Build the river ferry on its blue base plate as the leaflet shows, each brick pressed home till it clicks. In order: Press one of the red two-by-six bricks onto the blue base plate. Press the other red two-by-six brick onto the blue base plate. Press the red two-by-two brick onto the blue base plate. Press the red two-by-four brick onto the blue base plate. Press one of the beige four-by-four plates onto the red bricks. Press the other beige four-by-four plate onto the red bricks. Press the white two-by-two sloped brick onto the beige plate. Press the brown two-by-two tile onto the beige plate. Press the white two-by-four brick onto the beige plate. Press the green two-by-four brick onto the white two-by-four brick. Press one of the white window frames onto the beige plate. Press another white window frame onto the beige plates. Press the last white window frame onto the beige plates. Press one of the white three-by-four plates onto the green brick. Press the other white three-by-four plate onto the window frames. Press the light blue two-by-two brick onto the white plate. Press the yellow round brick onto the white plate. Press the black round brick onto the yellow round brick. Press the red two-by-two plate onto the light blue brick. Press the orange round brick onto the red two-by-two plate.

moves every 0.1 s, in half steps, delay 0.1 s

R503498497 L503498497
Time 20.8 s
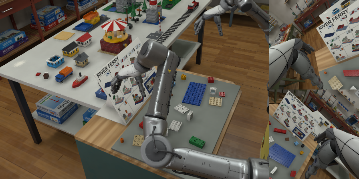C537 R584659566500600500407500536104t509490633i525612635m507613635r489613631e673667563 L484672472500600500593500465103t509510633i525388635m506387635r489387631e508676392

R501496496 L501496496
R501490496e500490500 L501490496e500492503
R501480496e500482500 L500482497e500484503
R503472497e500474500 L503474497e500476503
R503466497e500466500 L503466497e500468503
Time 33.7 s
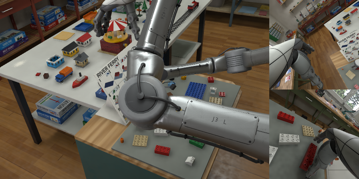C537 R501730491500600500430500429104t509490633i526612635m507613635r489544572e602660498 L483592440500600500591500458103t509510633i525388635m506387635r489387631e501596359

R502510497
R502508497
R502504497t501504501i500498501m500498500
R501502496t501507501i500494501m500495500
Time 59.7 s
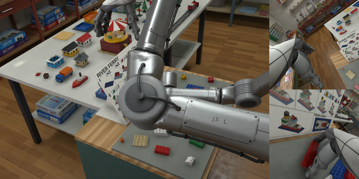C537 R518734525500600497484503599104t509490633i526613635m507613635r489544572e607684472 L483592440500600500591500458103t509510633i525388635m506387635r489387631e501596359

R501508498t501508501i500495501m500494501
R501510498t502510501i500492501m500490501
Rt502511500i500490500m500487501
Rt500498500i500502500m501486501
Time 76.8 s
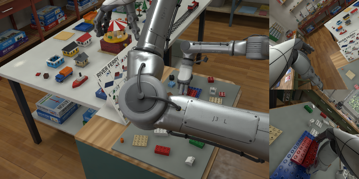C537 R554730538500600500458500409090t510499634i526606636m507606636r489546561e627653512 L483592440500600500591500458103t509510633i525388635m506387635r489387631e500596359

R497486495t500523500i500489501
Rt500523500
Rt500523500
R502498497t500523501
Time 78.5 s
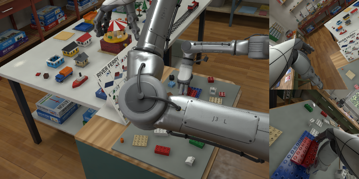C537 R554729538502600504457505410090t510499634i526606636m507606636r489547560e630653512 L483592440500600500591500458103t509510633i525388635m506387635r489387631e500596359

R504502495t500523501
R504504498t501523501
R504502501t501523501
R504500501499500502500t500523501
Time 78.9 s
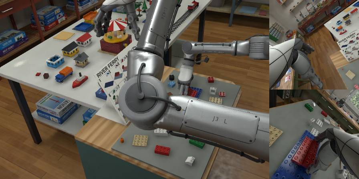C537 R555730538501600504456504410090t510499634i526606636m507606636r489547560e631654512 L483592440500600500591500458103t509510633i525388635m506387635r489387631e500596359

R503502500496500502500t500522501
R503506500496500502500t500522501
R502510497497500500500t500523501
R504510495t500523501
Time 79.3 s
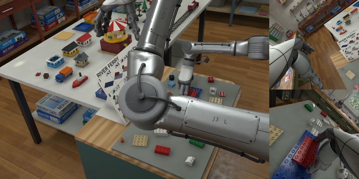C537 R555731538500600502456501410090t510499634i526606636m507606635r489547560e629654512 L483592440500600500591500458103t509510633i525388635m506387635r489387631e500596359

R502510497500500500500t500523500
Rt501523500
Rt500523500
Rt500523500
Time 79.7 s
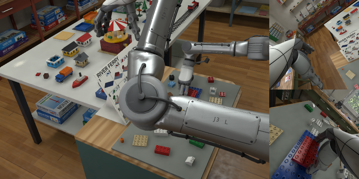C537 R555731538499600501456501410090t510499634i526606636m507606635r489547560e629654511 L483592440500600500591500458103t509510633i525388635m506387635r489387631e501596359

R502504497t500511501i500494501m500494500
R504500498t500500501i500499500m500499500
R504498498t500499500i500501500m500501500
R504496498
Rt500499500i500501500m500501500
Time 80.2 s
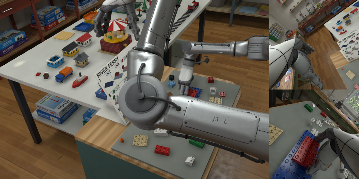C537 R555731538499600501456501410094t510497634i526608635m507607635r489547560e629654511 L483592440500600500591500458103t509510633i525388635m506387635r489387631e501596359

hold
R501490496t500498500i500500501m500502500
R501478496
R502470497498500499500t501503500i500496500m500496500r500497511
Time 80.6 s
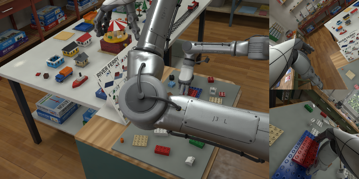C537 R555730538499600501456501410097t510496634i526609636m507609635r489547560e630654512 L483592440500600500591500458103t509510633i525388635m506387635r489387631e500596359

R502470497t501505500i500493499m500491500e494484511
R503478500498498499500i500491499m500489500
R505488507t501504500i500498499m500495500
R507496513t501504500i500497500m500497500
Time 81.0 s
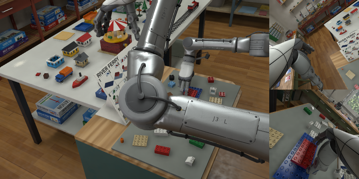C537 R556725539500600501457501410083t510501634i526600635m507600635r489544571e631651514 L483592440500600500591500458103t509510633i525388635m506387635r489387631e500596359

R511498521
R516498528t500508501i499494501m500495500r500500498
R518498529t500502500i500499500m500499500r500499500
R516498525t500499500
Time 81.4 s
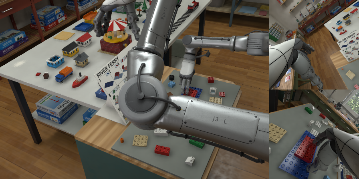C537 R558725544500600500457500410074t511506634i525596636m507596635r489544570e629650514 L483592440500600500591500458103t509510633i525388635m506387635r489387631e500596359

R512498517r500500501
R507500511
R503506502
R504514498
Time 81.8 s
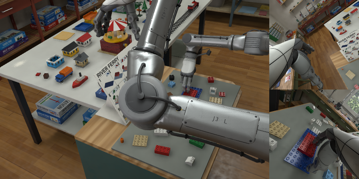C537 R560726548500600500457500410077t511504634i526598635m507597635r489543571e626649514 L483592440500600500591500458103t509510633i525388635m506387635r489387631e500596359

R507522498
R510532500
R510542500i500498501
R512552501i500497501
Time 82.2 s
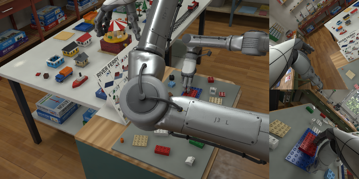C537 R560727549498600498457497410079t511504634i525600634m507598635r489543571e622649513 L484591439500600500591500458103t509510633i525388635m506387635r489387631e500596359

R512558501i501495502
R512560501
Ri502493502
R508556499m501498501
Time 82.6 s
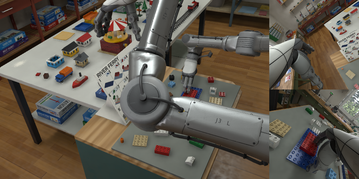C537 R561729549496600493457492410080t511504634i524602634m506599635r489543571e615648512 L484592439500600500591500458103t509510633i525388635m506387635r489387631e501596359

Ri503491503m501497501
Ri503491503
R506544499i503491503
R500526497i504490502
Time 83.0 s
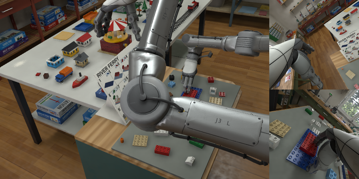C537 R561729549495600492457491410079t511504634i523600635m506598635r489543571e614647512 L484592439500600500591500458103t509510633i525388635m506387635r489387631e501596359

R498510496
R498496493m501499500
R497490488i502493501m500501500
R494490475510500497500
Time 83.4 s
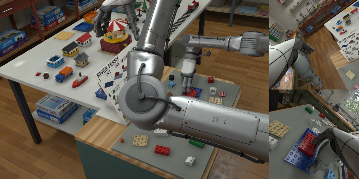C537 R559728548499600497457497410076t511504634i527595636m508596636r489543571e621649513 L483592440500600500591500458103t509510633i525388635m506387635r489387631e501596359

R491490470i500500499
R490496467i499505499
R493506479i498506499
R499518492i498505500
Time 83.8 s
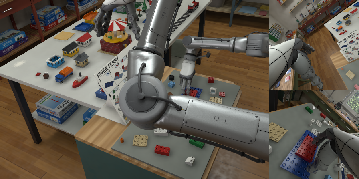C537 R558727543500600500457500410075t511504634i527594636m507597636r489543571e628651513 L483591440500600500591500458103t509510633i525388635m506387635r489387631e500596359

R506526499i499503499
R509536502
R510544503m499501501
R510548503
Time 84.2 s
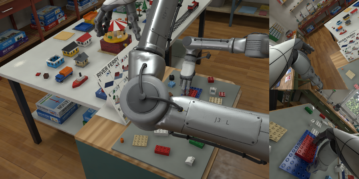C537 R558728543498600498457497410078t511504634i526598635m507598634r489543571e626651512 L484591439500600500591500458103t509510633i525388635m506387635r489387631e501596359

R510550500i500499501m500500502
R508550499m500498503
hold
Ri501497502m500498504
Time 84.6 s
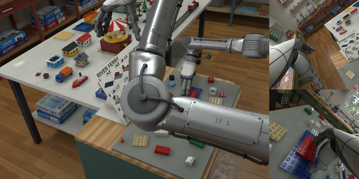C537 R558729544496600494457493410079t511504634i525599634m506599633r489543571e622651512 L484592439500600500591500458103t509510633i525388635m506387635r489387631e501596359

hold
R507540498i501497502m500497504
R504530495
R502518494e522504502
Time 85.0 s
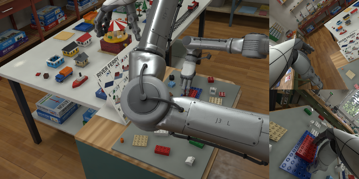C537 R558728543496600494457493410078t511504634i525598636m506598635r489543571e622651512 L483592439500600500591500458103t509510633i525388635m506387635r489387631e501596359

R501508493e522500505
R502504497
R507504501m500501503
R515506507i500501499
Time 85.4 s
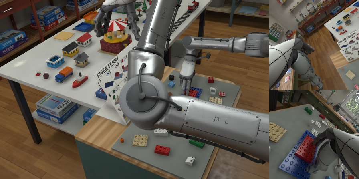C537 R558727543498600497457497410076t511504634i526596636m507597636r489543571e626651513 L483592440500600500591500458103t509510633i525388635m506387635r489387631e501596359

R522508515
R528510519m501498501
R529510518m501494500
R520504513m501495499
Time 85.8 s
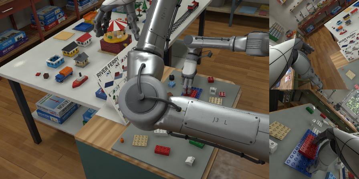C537 R561727546499600498457498410080t511504634i526597635m506603637r489543571e627650514 L483592440500600500591500458103t509510633i525388635m506387635r489387631e501596359

R515498507m501491499
R509492502m501488499
R504490498m500491499
R500488497m500495499
